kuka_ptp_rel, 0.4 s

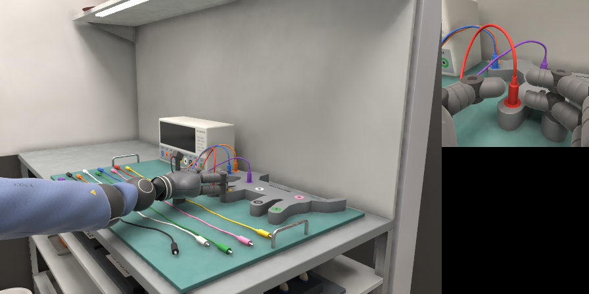R joints 39 15 -86 83 21 -4 133, 766 332 960, 58 82 -5, 82 -58 0, 21, tips 0 -23 158, 15 21 160, -15 21 160. Torso joints 933. Base. Camera 853 -629 1230, -7 98 -19, 100 7 0

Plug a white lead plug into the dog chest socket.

PTP_REL {A1 0.56, A2 2.00, A3 -0.19, A4 3.15, A5 -1.48, A6 -1.87, A7 -0.70}
GRIP(20.3)
